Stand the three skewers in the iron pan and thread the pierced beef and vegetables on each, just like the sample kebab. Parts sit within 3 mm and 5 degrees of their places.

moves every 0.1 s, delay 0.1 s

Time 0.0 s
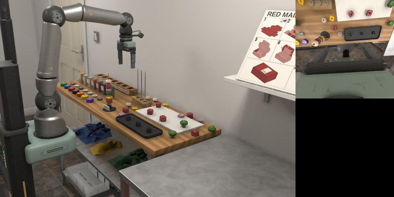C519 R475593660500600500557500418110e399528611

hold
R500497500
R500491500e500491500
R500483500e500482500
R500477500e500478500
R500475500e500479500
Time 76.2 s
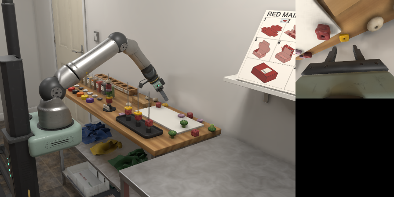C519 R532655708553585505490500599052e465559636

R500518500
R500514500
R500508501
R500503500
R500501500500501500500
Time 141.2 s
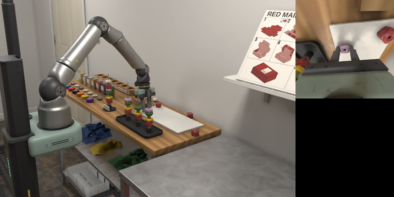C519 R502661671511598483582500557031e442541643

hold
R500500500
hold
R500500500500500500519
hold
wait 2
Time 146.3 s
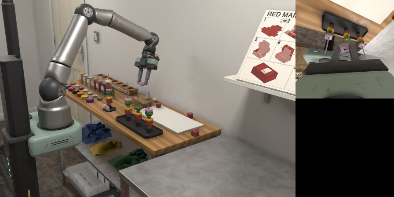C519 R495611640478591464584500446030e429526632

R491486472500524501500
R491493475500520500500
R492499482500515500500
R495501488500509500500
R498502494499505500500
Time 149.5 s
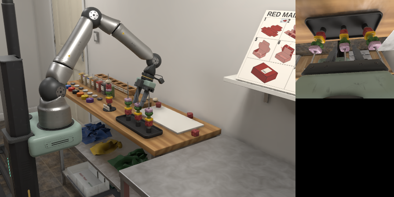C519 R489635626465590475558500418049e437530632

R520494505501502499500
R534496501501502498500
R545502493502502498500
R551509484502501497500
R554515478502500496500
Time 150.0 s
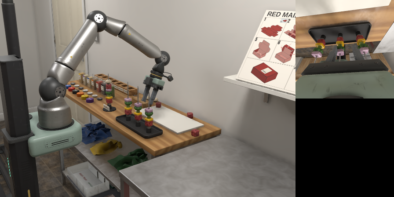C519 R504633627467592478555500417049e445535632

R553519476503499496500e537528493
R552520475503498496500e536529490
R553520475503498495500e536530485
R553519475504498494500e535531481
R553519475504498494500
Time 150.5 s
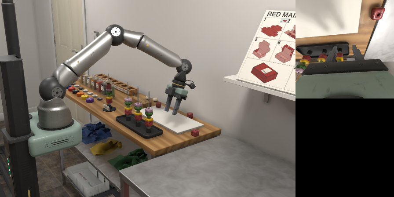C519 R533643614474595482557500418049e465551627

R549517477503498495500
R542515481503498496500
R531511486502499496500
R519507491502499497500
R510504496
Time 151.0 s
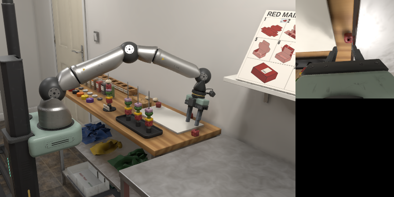C519 R557651602481597487559500419049e481568615

R505502498500500499500
hold
hold
hold
hold
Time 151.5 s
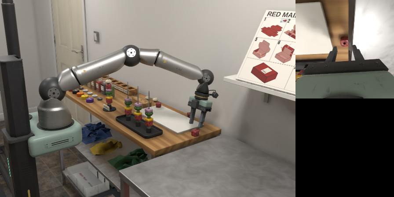C519 R559653601483598487560500420049e482571613

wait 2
R500508500500499500500
R500516500
R500519500500499500500
R500518499
R500515499
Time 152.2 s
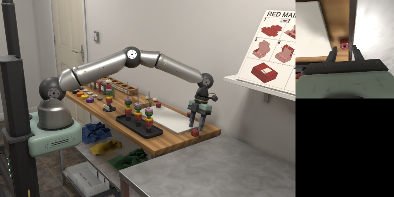C519 R559658601483598487561500421049e483573613

R500509500
R500504501
hold
R500500500
hold
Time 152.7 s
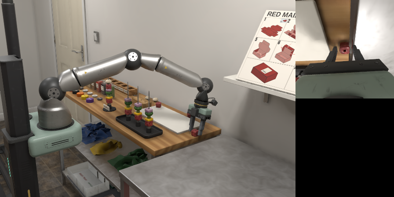C519 R559662601483598487561500421049e484575613

R500500500500500500478
hold
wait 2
R500499500
R499492500
R497482500
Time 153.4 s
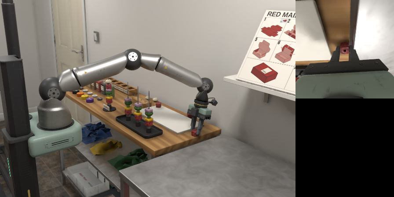C519 R559662601483598487561500421030e484575613

R487468501
R475457503e476456512
R465452504e468449514
R460452504500501500500e464448511
R459452504500502501500
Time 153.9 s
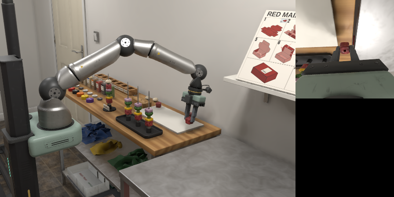C519 R549644602484598487561500421030e474557617

R459451505
R459452505499501501500
R458452505499502501500
R457453505
R455458505500502501500
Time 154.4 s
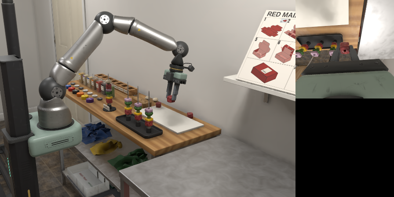C519 R527618605483598488559500419030e451532618

R456470504
R460482503500501500500
R472493502500501500500
R483500501
R492502500
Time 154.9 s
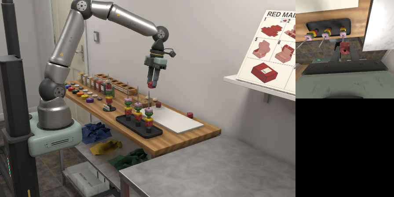C519 R505604607484598489557500418030e430518611

hold
hold
hold
R500505501
R500509501
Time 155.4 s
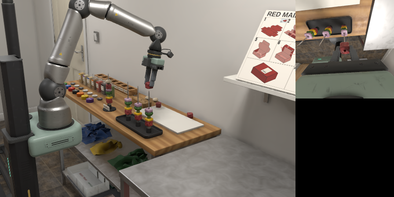C519 R503605607483598488557500418030e428517611

R500511500
R500512500
R500517500
R500525500e508506510
R500532500e510509512
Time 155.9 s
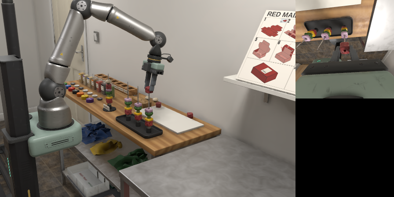C519 R503611607483598488557500418030e430518612

R500535500e513510511
R500531500
R500524500
R500515500
R500508500
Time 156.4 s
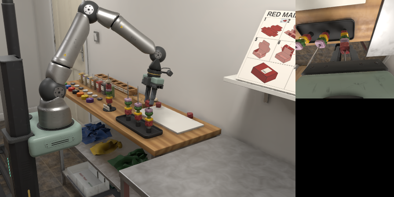C519 R503628607483598488557500418030e437523618

hold
hold
hold
R500500500500500500519
hold
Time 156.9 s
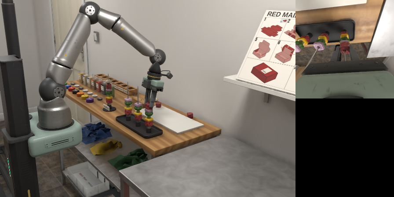C519 R503630607483598488557500418030e438524618

hold
hold
R503500502500501500500
R510501506501502499500
R518504516502505497500
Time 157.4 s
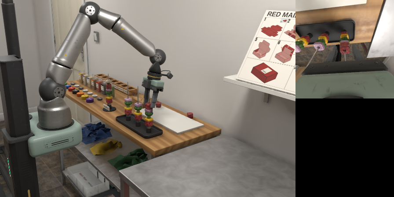C519 R504630608483598489556500417049e438524618

R524507531503509494500
R523510544504512493500
R517511553504513493500
R511513557503514492500
R506514559503515492500e493512528
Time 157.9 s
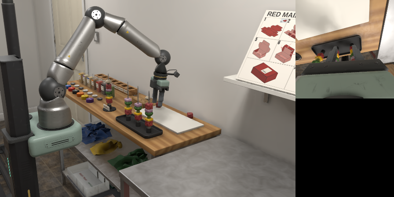C519 R515634626491600496541500409049e442529625

R504514559503515492500
R504513559502514492500
R504513559502514493500
R503513559502515493500
R503513558501515492500
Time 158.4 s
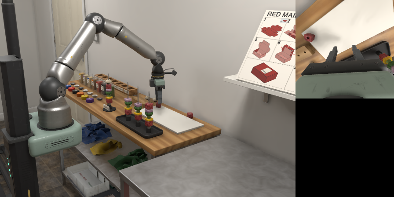C519 R518642659505600500514500401049e439538642

R503512558500514492500
R503511553500513493500
R502510545500511494500e490528528
R501507533500508496500e492523521
R501504521500505497500
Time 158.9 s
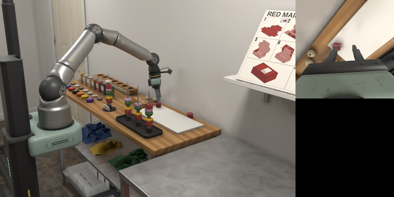C519 R520648688518598497488499401049e433553659

R501502510
R500501504
R500501501500501500500
R501500500
hold
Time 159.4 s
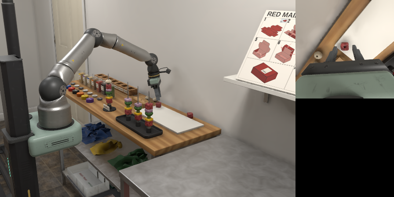C519 R520650695520598496483500401049e432557663

hold
R500500500
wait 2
R499508500
R499516500
R499520500
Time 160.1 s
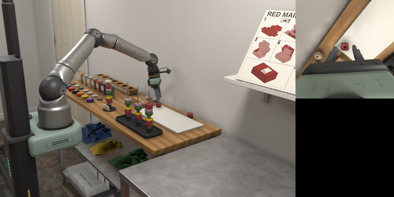C519 R520651695520598496483500402049e432558663

R500518500
R500514500501499500500
R500509501
R500504500
hold
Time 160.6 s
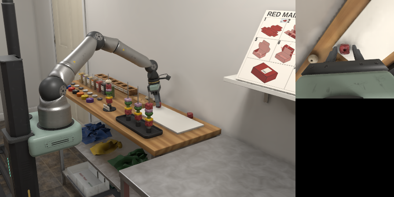C519 R520659695520598497484500401049e434561664

hold
hold
R500500500500500500479
hold
hold
hold
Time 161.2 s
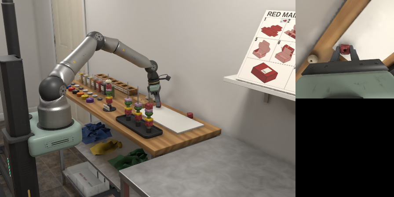C519 R520660695520598497484500401030e434561664

R499496500
R499489500
R496479495500498500500
R489469486500494500500
R482462478500490499500
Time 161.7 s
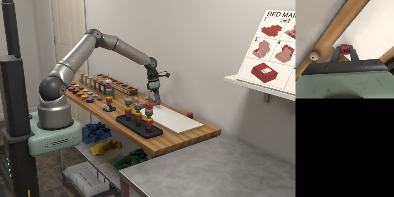C519 R518653693520598497486500401030e433558663

R476461472500488500500
R474461469499486500500
R473461467499485500500e475457464
R473461468500484500500e476460460
R473460468500484501500
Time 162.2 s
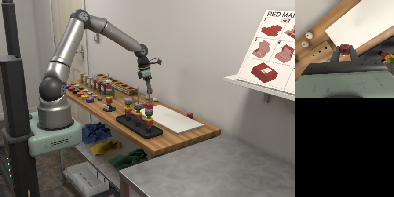C519 R505632677521598503511501401030e420533647

R473461467499485501500
R473462467499485500500
R472463467499484500500
R471465465499484501500
R471474467499486501500
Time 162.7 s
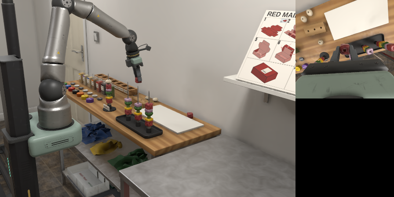C519 R489611659519598509541500409030e408514618

R474484471500488500500
R480493478500491500500
R486498486499494500500
R492500493499497500500
hold
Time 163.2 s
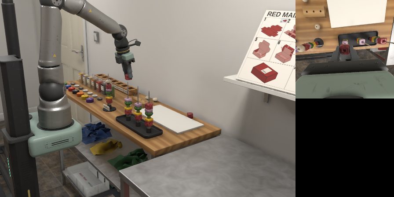C519 R478605647518598512556500417030e404509589

R500500499500500501500
hold
hold
R500505500
R500509500
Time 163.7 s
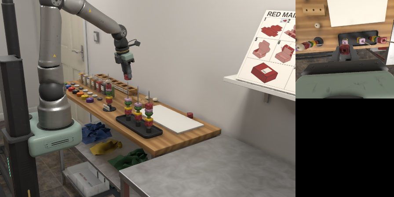C519 R477605647517598512557500418030e404509588

R500511500
R500512500
R500518500
R500524501
R500531501
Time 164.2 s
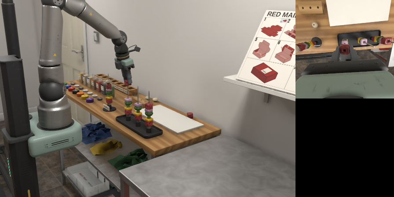C519 R477613647517598512557500418030e404509593

R500536500
R500532500
R500524499
R500514499
R500507500
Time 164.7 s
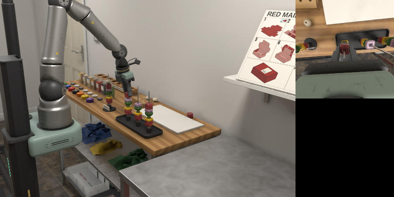C519 R477629647517598512557500418030e407512608

R500503500
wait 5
R500500501
hold
hold
hold
R500500500500500500519
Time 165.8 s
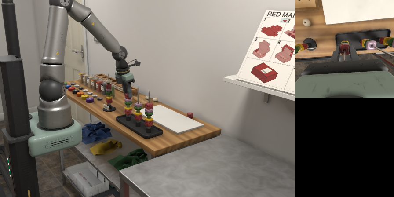C519 R477630647517598512557500418030e408512610

hold
hold
hold
R503498502500501500500
R508496506499503500500e500503511
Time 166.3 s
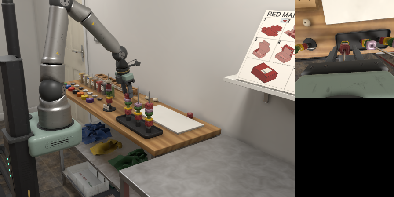C519 R478630647517598512556500417049e408512610

R519496510499505502500e505507524
R533496514498508503500
R546500514498511503500
R553507512499512502500
R556513508500512501500
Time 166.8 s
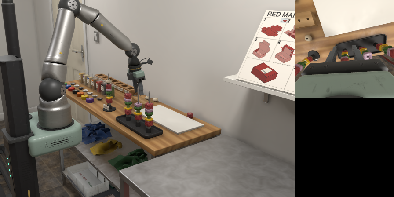C519 R494629653514599507544500410049e414518624

R556516506500511500500
R555518505500511499500
R555519504501511498500
R556519505501512497500
R556518505501512497500e537541518
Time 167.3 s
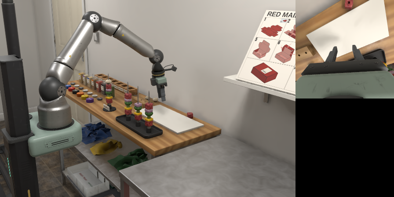C519 R525639656516599504523500403049e436535640

R555519505500511498500
R555518504500511498500
R551517504501511497500
R542514504501509497500
R530510503500506498500
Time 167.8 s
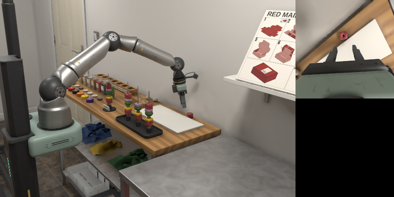C519 R554649658519598500502500400049e457559646

R519506502500504498500
R511502501
R505500501500501499500
hold
hold
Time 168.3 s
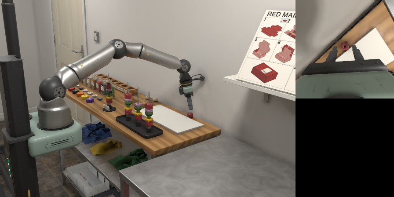C519 R562651659521598499496500400049e464568645

hold
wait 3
R500508500500498500500
R500516500501497500500
R500520500501498500500
R500518500500498500500
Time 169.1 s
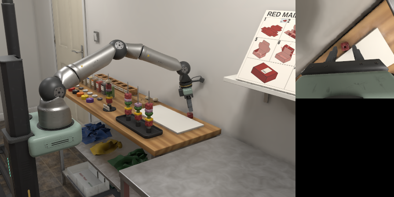C519 R562655659521598500499500400049e464569645

R500514500
R500509500
hold
R500501500
hold
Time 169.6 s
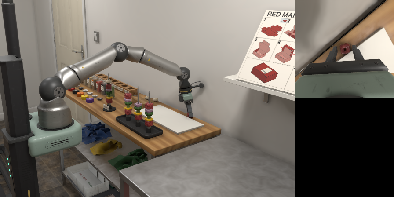C519 R562661659521598500501500400049e466572645

hold
R500500500500500500478
hold
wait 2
R500496500
R499489500
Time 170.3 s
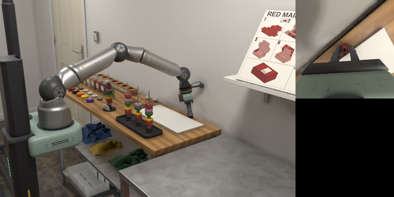C519 R562661659521598500501500400030e466572645

R493480497500499500500
R483471492500497500500e482470501
R473464487500495500500e474458500
R465463484500492500500e468451495
R461463482500491500500
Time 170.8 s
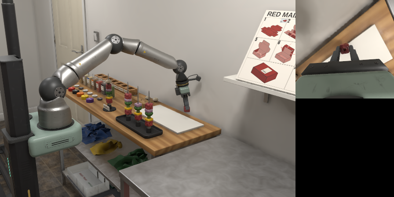C519 R555649656521598502505500400029e458559645

R459464481499491500500
R459464482499490501500
R459464482500489501500
R459464481500489501500
R458464481499489501500
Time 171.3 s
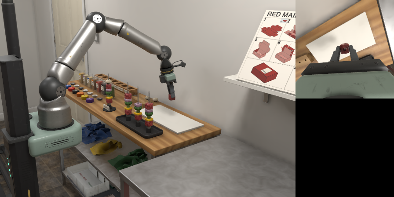C519 R533629646521598506524501403029e439533635

R458465481499489501500
R458465481499489501500
R458467480500489500500
R457470480500489500500
R459477480499490501500
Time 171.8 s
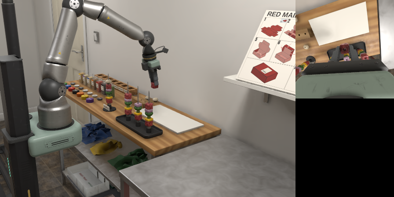C519 R509610636519598510544500410029e417515614

R464486482499492501500
R473494487500494500500
R482498491500496500500
R491500496
R497500499500499501500
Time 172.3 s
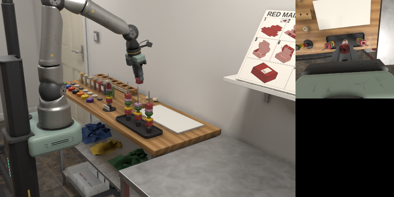C519 R492603628518598512556500417029e405509589

hold
hold
R500500500
R500503500
R499507499499500500500
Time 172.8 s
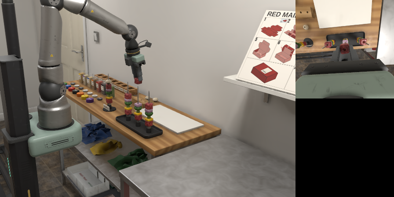C519 R491603628517598512557501418029e405509588

R499510499
R500510500
R501514500
R500521500
R500529500500501499500
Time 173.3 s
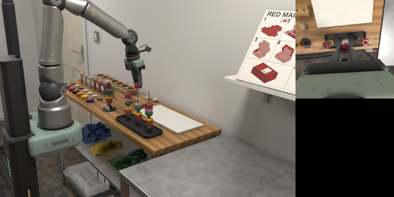C519 R491610627517598511557500418029e406509592

R500534500
R500534500e511506530
R500528500
R500519500
R500511499
